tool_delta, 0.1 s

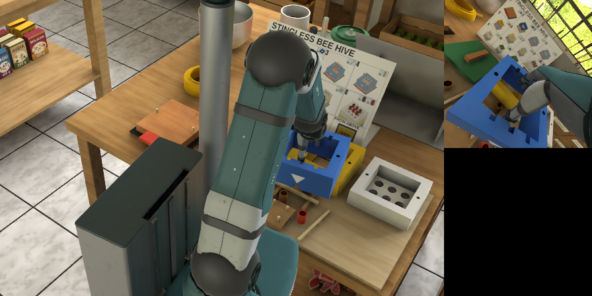R 248 883 1002, 1 100 2, 44 -2 90, 86, tips 13 0 126, 21 102 125, 4 99 128. Base. Camera 1053, 2 66 75, 100 -4 0

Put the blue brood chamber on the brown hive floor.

R499500498500500500510t506455477i500503498m497538484 B494500500
